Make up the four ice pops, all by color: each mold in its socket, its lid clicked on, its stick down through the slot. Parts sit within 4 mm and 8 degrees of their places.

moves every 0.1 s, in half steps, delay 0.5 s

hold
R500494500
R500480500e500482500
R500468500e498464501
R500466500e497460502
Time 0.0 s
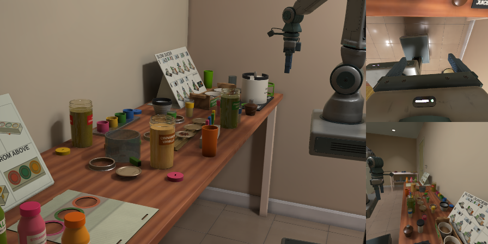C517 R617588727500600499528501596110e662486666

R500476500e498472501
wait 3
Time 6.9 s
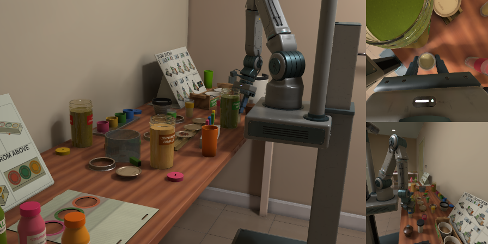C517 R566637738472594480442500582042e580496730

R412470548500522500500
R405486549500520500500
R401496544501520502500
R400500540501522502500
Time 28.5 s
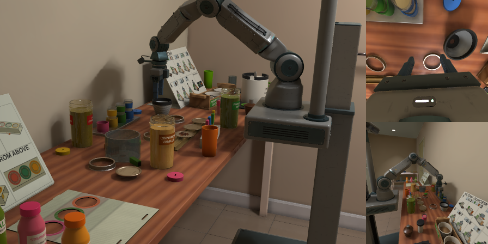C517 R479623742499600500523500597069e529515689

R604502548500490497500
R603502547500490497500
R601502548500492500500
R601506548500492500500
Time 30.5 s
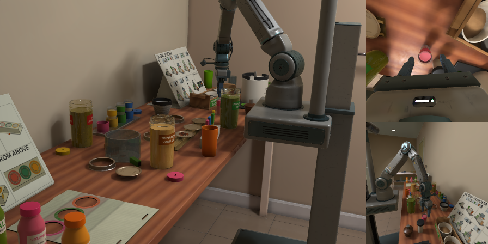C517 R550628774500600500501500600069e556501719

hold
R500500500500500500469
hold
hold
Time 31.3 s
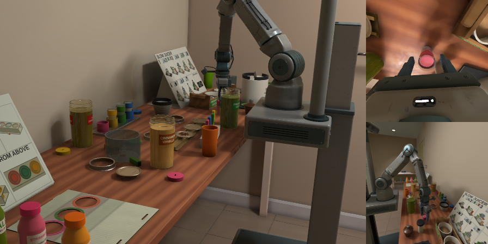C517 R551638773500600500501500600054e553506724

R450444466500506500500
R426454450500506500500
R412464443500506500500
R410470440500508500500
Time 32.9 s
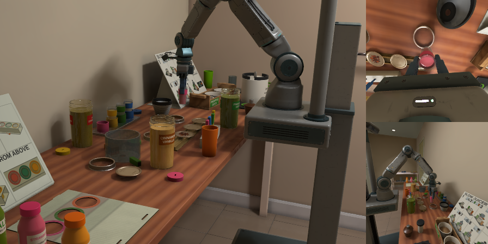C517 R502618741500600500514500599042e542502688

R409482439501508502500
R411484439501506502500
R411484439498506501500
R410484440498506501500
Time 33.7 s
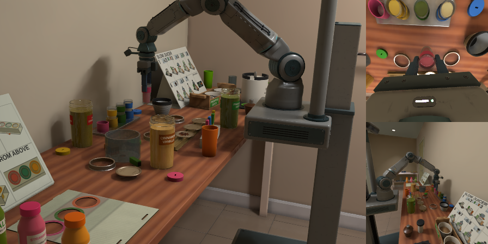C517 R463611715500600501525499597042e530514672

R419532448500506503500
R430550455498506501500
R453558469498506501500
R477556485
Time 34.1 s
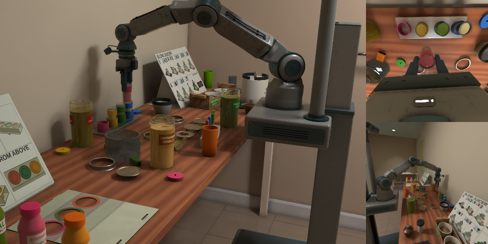C517 R443608701501600500530499595042e522527670

R493534495500502503500
R497514500
hold
hold
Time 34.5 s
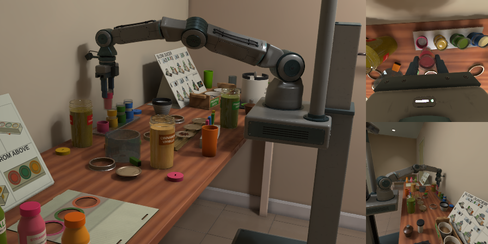C517 R426614690501600500534499594042e512549675

hold
hold
hold
R500510500
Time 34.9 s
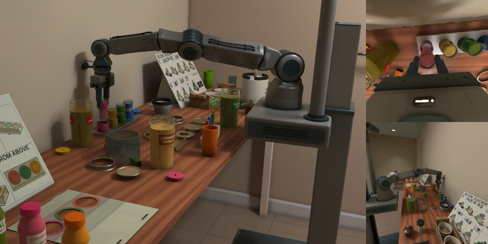C517 R423623688500600500536500593042e510557676

R502524499
R502544499
R500554500
R500548500
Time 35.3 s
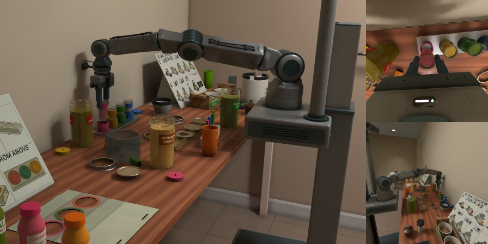C517 R423623688500600500536500593042e510557676

R500532500
R500512500
R501504502
hold
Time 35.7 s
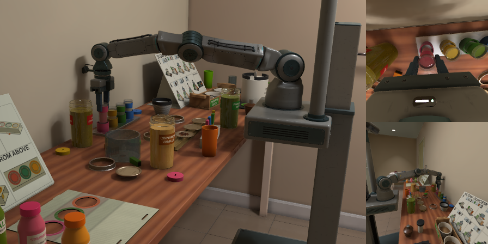C517 R423628688500600500536500593042e510559676

hold
R501506502499500498515
hold
hold
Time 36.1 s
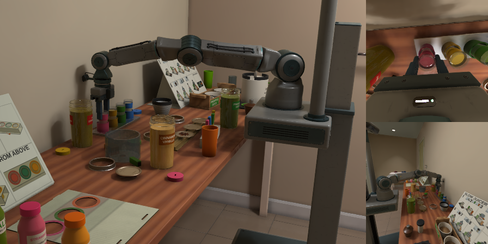C517 R423635688500600500536500593042e509562676

hold
R500480500
R500448500
R510426487500500500516e509448477
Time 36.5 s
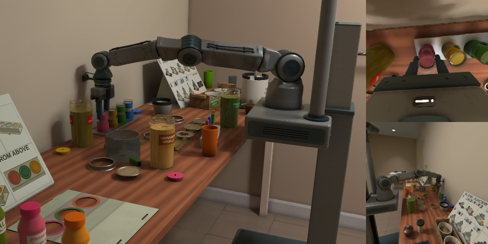C517 R423635688500600500536500593055e509563676

R526426460500502500500
R542438435
R553452421502502499500
R559462415502504499500
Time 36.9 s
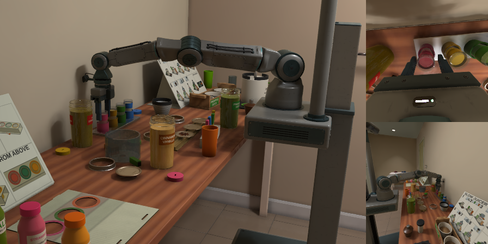C517 R423635688500600500536500593057e509562676

R561468411
R560472410500502500500
R560474410500502500500e555448432
R561476411500504500500
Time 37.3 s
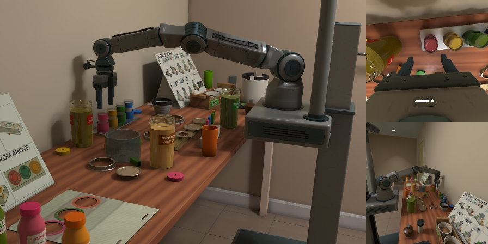C517 R428620680500600499537501593073e513547666

R563476410
R561478411500504500500
R560478410
R560478410500502497500
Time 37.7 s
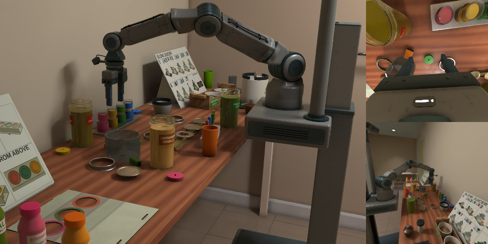C517 R441613662500600500539500592073e525530651

R561476409499502498500e556476458
R561476411500504500500
R561476409
R560478410499502498500
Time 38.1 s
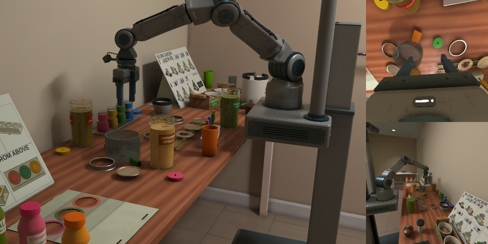C517 R454608642499600500541500591073e537520638

R561480411499502498500
R563488410500504500500
R563500407
R560520410500502500500e540512461
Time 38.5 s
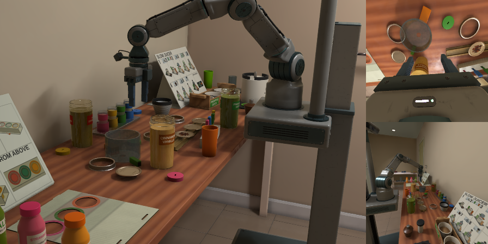C517 R465603625500600500543500590073e550515629

R556540418499502498500e533522459
R550562429499504498500
R539580441
R529594454500502500500
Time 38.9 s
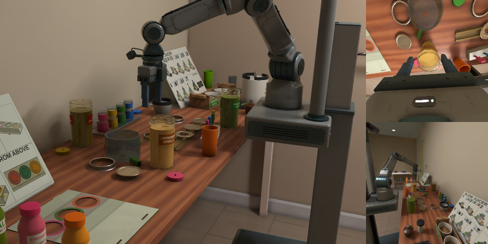C517 R480599604500600500545500589073e561511624

R524602466500502500500
R517606477500502500500
R511606485500504500500
R504596492e485554473
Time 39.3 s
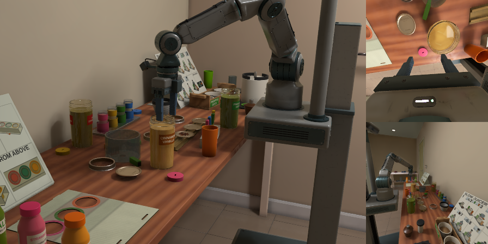C517 R492607586500600500547500588073e568515615

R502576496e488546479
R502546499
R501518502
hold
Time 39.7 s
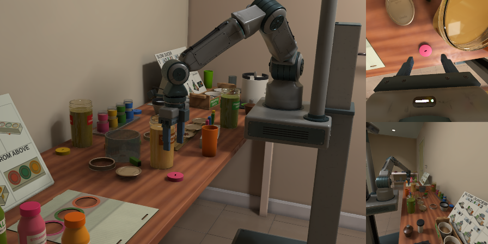C517 R497628578500600500549500587073e567525608

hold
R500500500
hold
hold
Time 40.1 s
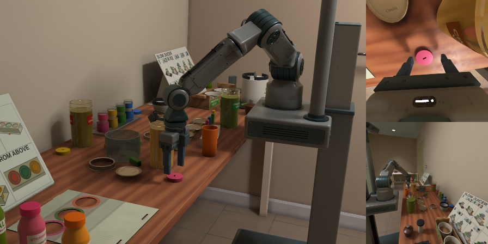C517 R498644577500600501550499587073e564535603

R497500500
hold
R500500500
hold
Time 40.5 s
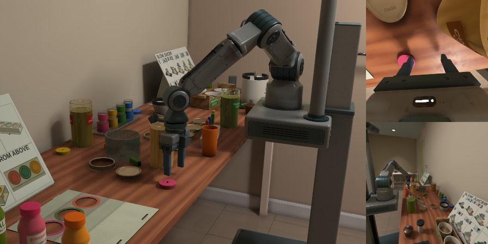C517 R498645577500600500550500587073e564535603

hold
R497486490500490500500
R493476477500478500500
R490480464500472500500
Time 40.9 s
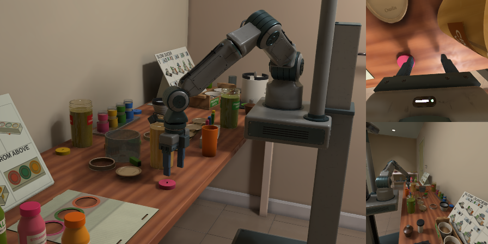C517 R497645577500600501550500587073e564535603

R487490456500470500500
R485500452500470500500
R488504452500470500500
R490516461500472500500
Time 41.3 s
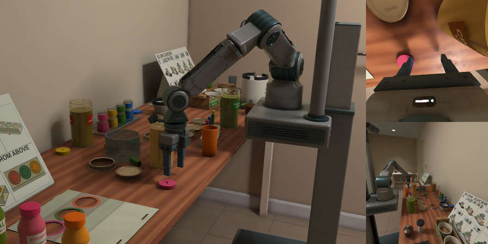C517 R497644576500600500548500588073e564535603

R491522474498476501500
R496516485497486500500
hold
R500498500500500500500
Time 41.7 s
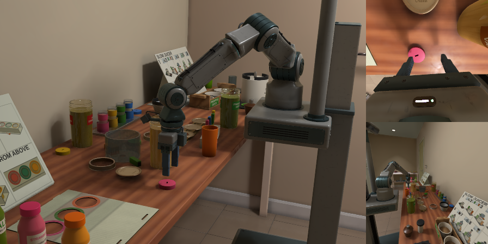C517 R495641568500600500530500595073e561538603

hold
R500502500
R498514501
R498524501
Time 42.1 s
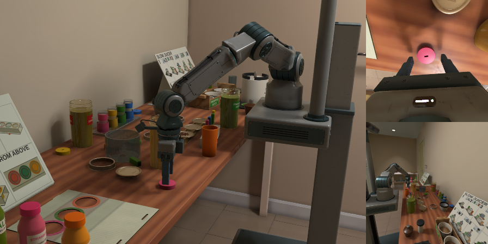C517 R493645561500600500511500599073e558544602

R498526501
R500520500
R500510500
hold
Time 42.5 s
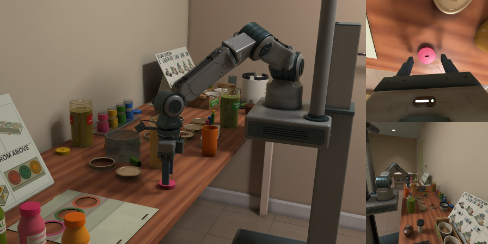C517 R493645561500600500511500599073e558544602

R500500500
hold
R500500500500500500466
hold
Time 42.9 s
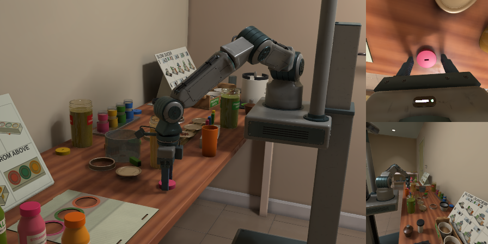C517 R493650561500600500511500599073e557548602

hold
hold
R501494502500500500490
R501466502500500500490
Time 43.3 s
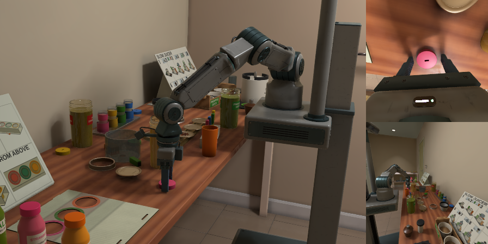C517 R493651561500600500511500599073e557548602

R500434503500502500500e515462506
R497406505500504500500e519448510
R495394510500504500500e517442517
R491388518500506500500e514440522
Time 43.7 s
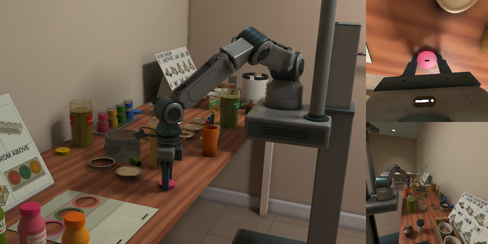C517 R493651561500600500511500599051e557548602

R488390526500506500500
R480396538500504500500
R472404550502504499500
R463420565502506499500
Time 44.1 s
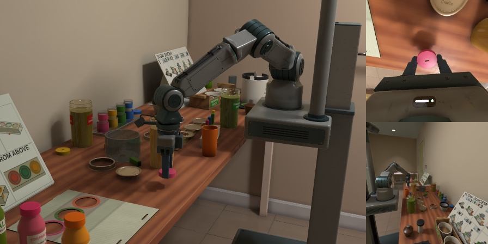C517 R492638561500600500512500599051e559541603

R457436579500506500500
R450460590500506500500
R445480596500506500500
R445500599e469492529
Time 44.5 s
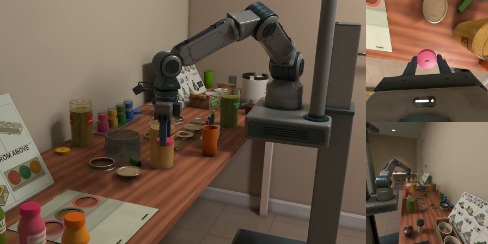C517 R490615566500600500516501599051e561528609

R445510599501504502500
R447516598501506502500
R447520598500506500500
R447522598500506500500
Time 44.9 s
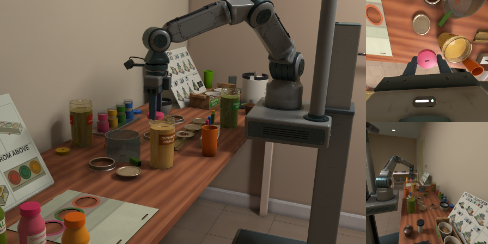C517 R481601582500600500520500598051e558519617

R447520598500506500500
R447520598500504500500
R445520599500504500500
R447520598501506502500
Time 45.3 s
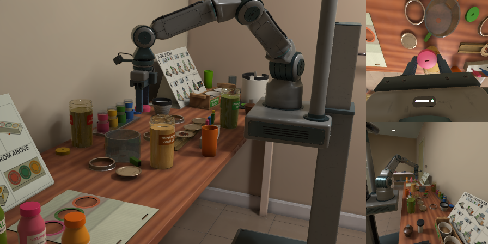C517 R469602603500600500524500597051e551518624

R445518596501506502500e451532539
R447520598500506500500
R447522598500504500500
R447520598500504500500
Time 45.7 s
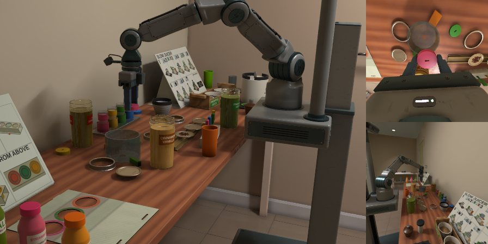C517 R458607624500600500527500596051e541521633

R447520598501506502500
R447522598500506500500
R447524598500506500500
R448526596
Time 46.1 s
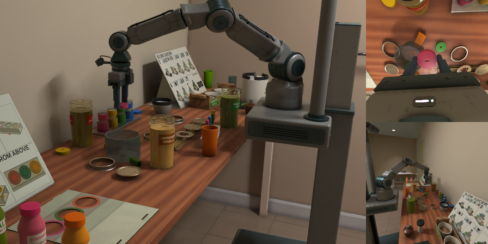C517 R446611645500600500532500595051e530527642

R450528590500504503500
R461528572500504503500
R473528552500504500500
R487518524
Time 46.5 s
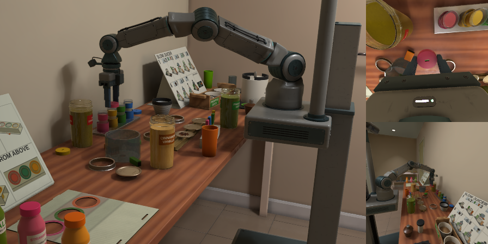C517 R435616666500600500535500594051e519537655

R495510507
R499500498
hold
hold
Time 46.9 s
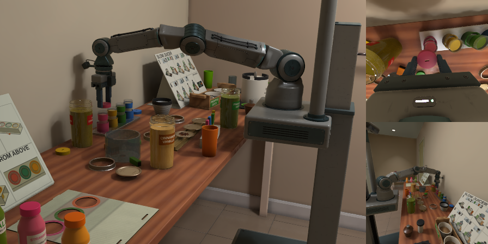C517 R424622685500600500538500592051e511553672

hold
R502500499
hold
R500504500
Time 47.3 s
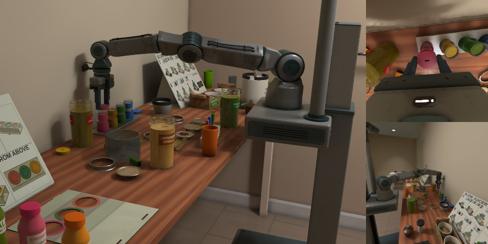C517 R422624688500600500539500592051e510559677

R500508500
R500514500
R500518500
R500516500
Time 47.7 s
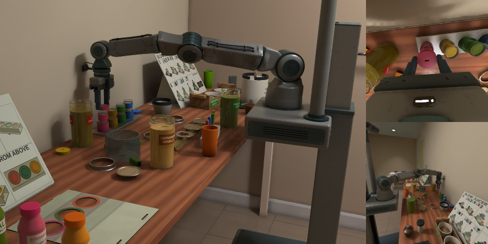C517 R422625688500600500539500592051e510559677

hold
hold
hold
hold
